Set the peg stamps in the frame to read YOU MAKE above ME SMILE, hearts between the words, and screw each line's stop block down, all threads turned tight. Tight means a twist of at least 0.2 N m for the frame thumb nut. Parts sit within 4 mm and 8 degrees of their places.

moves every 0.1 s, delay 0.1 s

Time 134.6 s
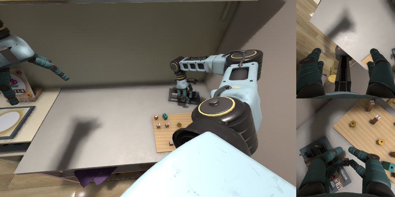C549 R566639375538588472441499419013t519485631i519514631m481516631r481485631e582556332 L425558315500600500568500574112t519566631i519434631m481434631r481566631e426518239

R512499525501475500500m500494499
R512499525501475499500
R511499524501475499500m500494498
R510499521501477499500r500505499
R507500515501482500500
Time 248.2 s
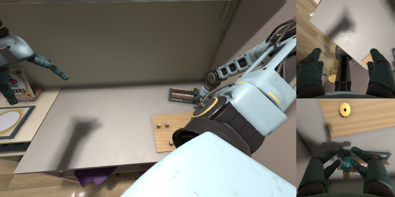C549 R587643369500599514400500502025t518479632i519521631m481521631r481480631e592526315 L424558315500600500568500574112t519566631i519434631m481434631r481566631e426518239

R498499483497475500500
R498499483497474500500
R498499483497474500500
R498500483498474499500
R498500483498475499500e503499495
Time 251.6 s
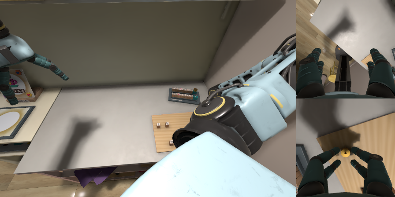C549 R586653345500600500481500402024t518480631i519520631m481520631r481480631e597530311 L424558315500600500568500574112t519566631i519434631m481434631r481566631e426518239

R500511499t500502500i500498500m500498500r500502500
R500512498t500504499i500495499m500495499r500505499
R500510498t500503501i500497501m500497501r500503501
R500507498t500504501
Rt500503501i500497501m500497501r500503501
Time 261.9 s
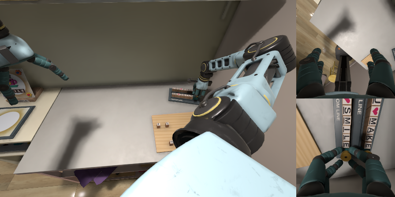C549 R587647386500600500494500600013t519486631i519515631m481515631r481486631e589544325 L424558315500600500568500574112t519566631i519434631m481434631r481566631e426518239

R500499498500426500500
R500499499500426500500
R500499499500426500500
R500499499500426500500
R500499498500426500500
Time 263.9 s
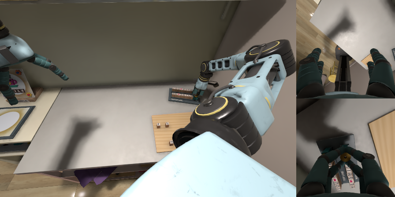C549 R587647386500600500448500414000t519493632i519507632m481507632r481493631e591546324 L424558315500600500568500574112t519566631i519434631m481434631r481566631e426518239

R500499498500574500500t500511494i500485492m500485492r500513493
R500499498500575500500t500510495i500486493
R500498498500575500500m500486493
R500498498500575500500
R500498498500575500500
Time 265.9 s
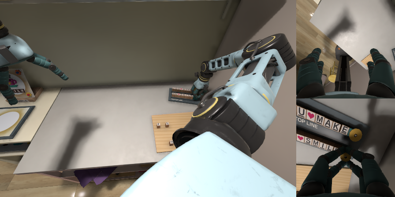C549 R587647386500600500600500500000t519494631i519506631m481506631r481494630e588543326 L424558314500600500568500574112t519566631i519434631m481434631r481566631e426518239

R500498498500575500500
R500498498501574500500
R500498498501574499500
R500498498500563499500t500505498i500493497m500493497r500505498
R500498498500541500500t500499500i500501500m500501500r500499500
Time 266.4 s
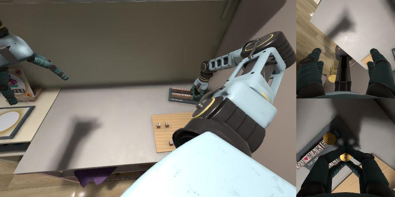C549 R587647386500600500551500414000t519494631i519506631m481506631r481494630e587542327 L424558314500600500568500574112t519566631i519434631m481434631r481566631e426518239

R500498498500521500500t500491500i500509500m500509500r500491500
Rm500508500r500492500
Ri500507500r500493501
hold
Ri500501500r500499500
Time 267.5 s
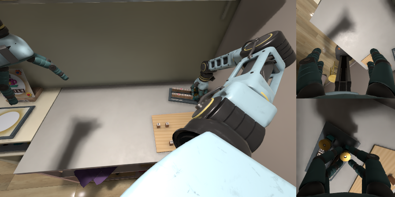C549 R587647386500600500553500415013t519485631i519514631m481514631r481486631e587543327 L424558315500600500568500574112t519566631i519434631m481434631r481566631e426518239

R500499499500427500500
R500499498500426500500
R500499498500425500500
R500499498500425501500
R500499498500425500500
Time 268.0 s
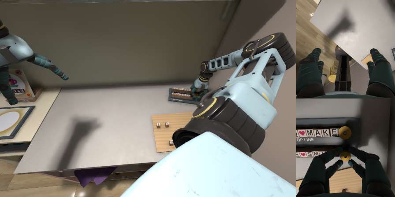C549 R587647386500600500600500501013t519485631i519514631m481514631r481486631e588543326 L424558315500600500568500574112t519566631i519434631m481434631r481566631e426518239

R500499499500425500500
R500499499500425500500
R500499499500425500500
R500499499500425500500
R500499498500425500500
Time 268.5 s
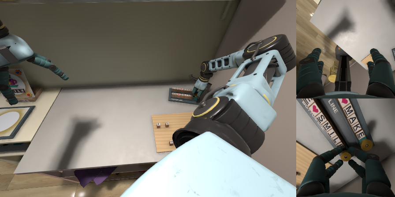C549 R587647386500600500549500587013t519485631i519514631m481514631r481486631e589544325 L424558315500600500568500574112t519566631i519434631m481434631r481566631e426518239

R500499498500426500500
R500499498500426500500
R500499499500425500500
R500499499500425500500
R500499499500425500500
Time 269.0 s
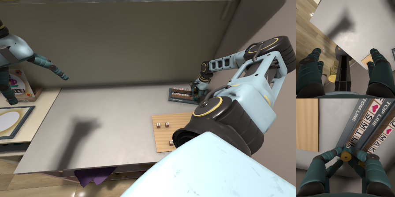C549 R587647386500600500449500586013t519485631i519514631m481514631r481486631e590545325 L424558315500600500568500574112t519566631i519434631m481434631r481566631e426518239

R500499498500425500500
R500499499500425500500
R500499498500425499500
R500499499500425499500
R499499498500425500500
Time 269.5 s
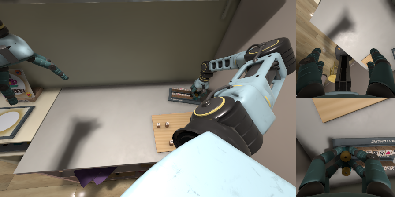C549 R587647386500600500400500499013t519485631i519514631m481514631r481486631e590546324 L424558315500600500568500574112t519566631i519434631m481434631r481566631e426518239

R499499499500426500500
R500499498500426500500
R500499499500425500500
R500499499500429500500t500505500i500495500m500494500r500505500
R500499498500447500500
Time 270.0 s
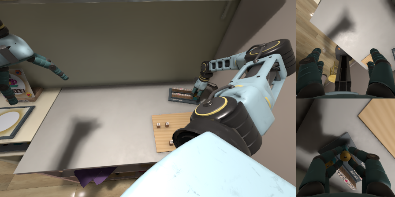C549 R587647386500600500450500413013t519485631i519514631m481514631r481486631e591546324 L424558315500600500568500574112t519566631i519434631m481434631r481566631e426518239

R500500498500468500500t500505500i500495500m500494500r500505500
R500500498500486500500t500505500i500495500m500494500r500505500
R500499499500501500500t500505500i500495500m500495500r500505500
R500499499500524500500t500503500i500497500m500498500r500503500
R500499499501547500500t500504498i500494497m500493497r500506497
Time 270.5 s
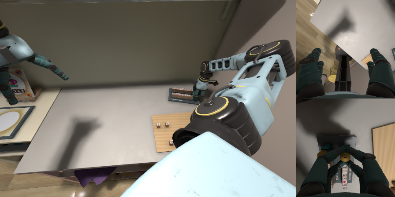C549 R587647386500600499482499402000t519493632i519507632m481507632r481492632e591547324 L424558315500600500568500574112t519566631i519434631m481434631r481566631e426518239

R500499498501563500500t500508496i500488495m500487494r500511495
R500499498500571500500t500509496i500487494m500486493r500512494
R500499498500573500500i500487494m500485493r500513494
R500499499500574500500t499509496
R500499498500575500500r500513494
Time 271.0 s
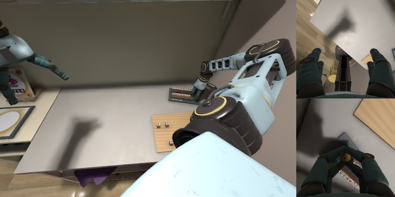C549 R587647386500600500413500451000t519494631i519505631m481505631r481494631e590546324 L424558315500600500568500574112t519566631i519434631m481434631r481566631e426518239

R500498498500575500500
R500498498500575500500t500509496
R500498498500575500500
R500498498500575500500
R500498498500575500500
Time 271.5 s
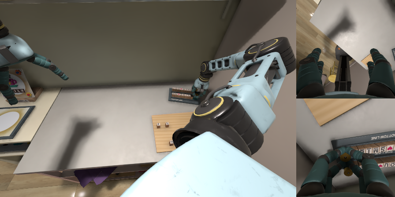C549 R587647386500600500414500551000t519494631i519506631m481506632r481494631e590545325 L424558314500600500568500574112t519566631i519434631m481434631r481566631e426518239

R500499498500574500500
R500498498501574500500
R500498498501575500500e500502501
R500498498501575500500
R500498498500575500500
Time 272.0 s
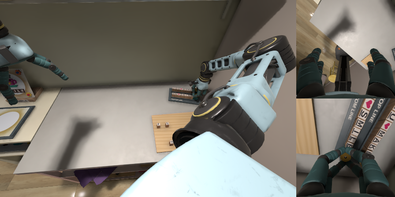C549 R587647386500600500501500600000t519494631i519506631m481506632r481494631e589544325 L424558314500600500568500574112t519566631i519434631m481434631r481566631e426518239

R500498498500575500500
R500498498500575500500
R500498498500574500500
R500498498501574500500
R500498498501575500500
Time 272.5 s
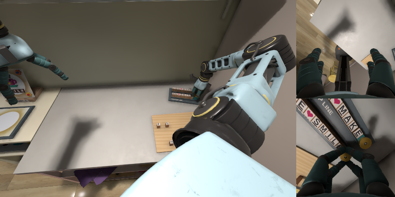C549 R587647386500600500587500550000t519494631i519506631m481506632r481494631e589544326 L424558314500600500568500574112t519566631i519434631m481434631r481566631e426518239

R500498498501575500500
R500498498500575500500
R500498498500575500500
R499498498500575500500
R499498498500574500500
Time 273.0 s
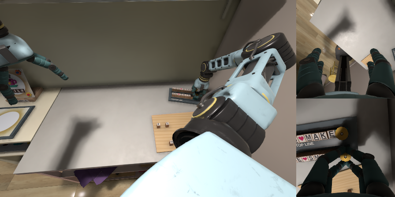C549 R587647386500600500587500450000t519494631i519506631m481506632r481494631e588543326 L424558314500600500568500574112t519566631i519434631m481434631r481566631e426518239

R500498498500571500500t500507497i500490495m500490494r500510495
R500498498500552500500t500502499i500497499m500497498r500503499
R500498498500530500500t500494500i500506500m500506499r500494500
Rt499492500i500509500m500508500r500491500
hold
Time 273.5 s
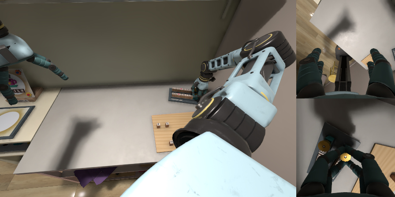C549 R587647386500600500529500404001t519491631i519508631m481509631r481492631e587542327 L424558314500600500568500574112t519566631i519434631m481434631r481566631e426518239

Ri500506500r500494500
Ri500502500m500502500r500498500
hold
hold
R500499499500477500500
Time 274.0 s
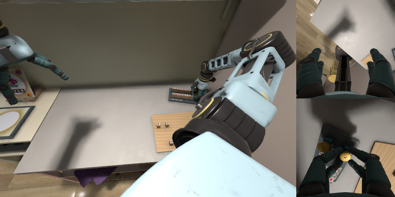C549 R587647386500600500527500404012t518486631i519515631m481514631r481485631e587542327 L424558315500600500568500574112t519566631i519434631m481434631r481566631e426518239

R500499499500454500500
R500499499500436500500
R500499499501429500500
R500499498501427500500
R500499498501426500500
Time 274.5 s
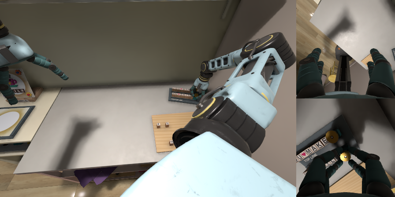C549 R587647386500600500588500452012t518486631i519515631m481514631r481485631e588543326 L424558315500600500568500574112t519566631i519434631m481434631r481566631e426518239

R500499498500425500500
R500499499500425500500
R500499499500425500500
R500499499500425500500
R500499498500425500500
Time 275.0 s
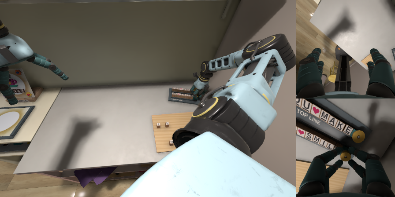C549 R587647386500600500586500552012t518486631i519515631m481514631r481485631e589544326 L424558315500600500568500574112t519566631i519434631m481434631r481566631e426518239

R500499498500425500500
R500499498500426500500
R500499498500426500500
R500499499500425500500
R500499499500425500500
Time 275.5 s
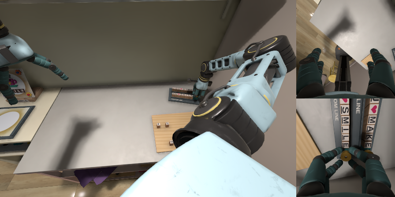C549 R587647386500600500499500600012t518486631i519515631m481514631r481485631e589545325 L424558315500600500568500574112t519566631i519434631m481434631r481566631e426518239

R500499499500425500500
R499499499500425500500
R500499498500425500500
R500499498500425500500
R500499498500425500500
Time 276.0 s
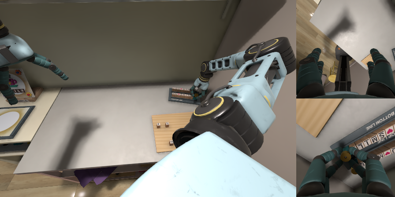C549 R587647386500600500413500549012t518486631i519515631m481514631r481485631e590545325 L424558315500600500568500574112t519566631i519434631m481434631r481566631e426518239

R500499498500426500500
R500499499500426500500
R500499499500425500500
R500499499500425500500
R500499499500425500500
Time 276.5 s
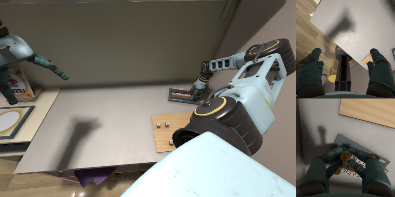C549 R587647386500600499414499449012t518486631i519515631m481514631r481485631e590546324 L424558315500600500568500574112t519566631i519434631m481434631r481566631e426518239

R500499499500425500500
R500499498501429500500t500505500i500495500m500494500r500504500
R500499498501447500500
R500499498501468500500t500505500i500495500m500494500r500504500
R500500499500487500500t500505500i500495500m500494500r500504500
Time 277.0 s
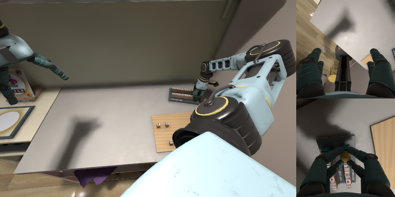C549 R587647386500600500482500402003t518491631i519510631m481509631r481489631e591546324 L424558315500600500568500574112t519566631i519434631m481434631r481566631e426518239

R500500499500501500500t500505500i500495500m500495500r500504500
R499499499500524500500i500495500r500504500
R500499498500547500500r500505500
R500499498500564500500t500504498i500496498m500495498r500503499
R500499498500571500500t500508497i500491496m500489495r500507497
